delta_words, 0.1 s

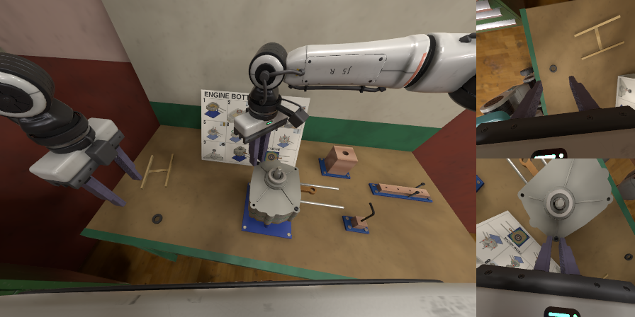R 57 374 302, 1 100 -1, -83 0 -56, 16. L -277 354 193, 0 100 0, 15 0 99, 62. Base. Camera 550, 0 77 63, 100 0 0

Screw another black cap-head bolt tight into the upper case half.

R left 3 near 3 ccw 29 tipleft 1 L right 0 B500500500
